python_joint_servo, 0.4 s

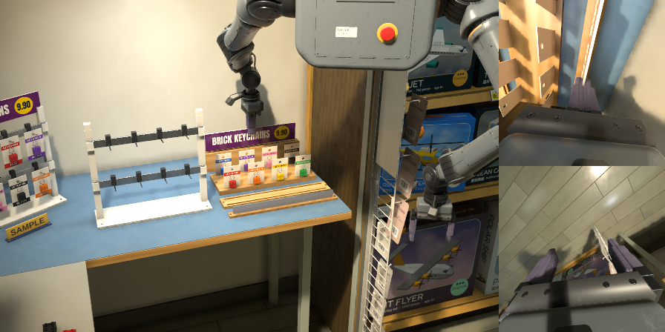R joints -46 26 -22 102 0 -50 34, 50 -240 27, 0 0 -100, 0 100 0, 94. L joints 49 28 -52 31 -64 -30 12, 550 382 133, 0 0 -100, 89 46 0, 3. Torso joints 674. Base. Camera -1506 30 992, 89 16 -44, 17 -99 -1
right.servo_j([-0.808, 0.450, -0.392, 1.776, -0.004, -0.879, 0.592])
right.gripper.move(0.094)
left.servo_j([0.848, 0.483, -0.908, 0.545, -1.110, -0.518, 0.204])
left.gripper.move(0.003)
torso.move(0.674)
base.move(0.000, 0.000, 0.000)

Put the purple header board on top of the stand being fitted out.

right.servo_j([-0.807, 0.449, -0.393, 1.775, -0.002, -0.879, 0.591])
left.servo_j([0.703, 0.739, -0.820, 1.138, -1.356, -0.572, 0.578])
left.gripper.move(0.000)
